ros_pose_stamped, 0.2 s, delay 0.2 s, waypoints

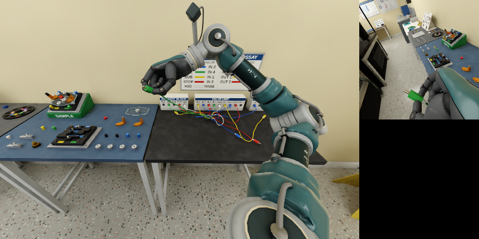R 401 -243 392, -20 76 -61, 97 22 -5, 1, tips 20 35 106, 19 57 106, 6 45 62, -10 43 55, -22 42 51. Base. Head -45 36. Camera 114 -68 551, 57 -57 -59, -71 -71 0
pose: {position: {x: 0.4006, y: -0.2433, z: 0.3917}, orientation: {x: -0.572, y: -0.693, z: -0.255, w: 0.357}}
gripper: {position: 0.0006}
thumb: {thumb_x: 0.0196, thumb_y: 0.0353, thumb_z: 0.1064}
index: {index_x: 0.0187, index_y: 0.0567, index_z: 0.1062}
middle: {middle_x: 0.0064, middle_y: 0.0451, middle_z: 0.0625}
ring: {ring_x: -0.0098, ring_y: 0.0435, ring_z: 0.0553}
little: {little_x: -0.0223, little_y: 0.0424, little_z: 0.0509}
base: {forward: 0.0000, left: 0.0000, turn_left: 0.000}
head: {pan: -0.784, tilt: 0.629}

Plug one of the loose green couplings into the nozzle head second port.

pose: {position: {x: 0.4004, y: -0.2387, z: 0.3955}, orientation: {x: -0.572, y: -0.693, z: -0.255, w: 0.357}}
gripper: {position: 0.0000}
thumb: {thumb_x: 0.0217, thumb_y: 0.0549, thumb_z: 0.0939}
index: {index_x: 0.0226, index_y: 0.0397, index_z: 0.0944}
middle: {middle_x: 0.0064, middle_y: 0.0453, middle_z: 0.0624}
ring: {ring_x: -0.0101, ring_y: 0.0437, ring_z: 0.0558}
little: {little_x: -0.0220, little_y: 0.0424, little_z: 0.0512}
head: {pan: -0.780, tilt: 0.630}
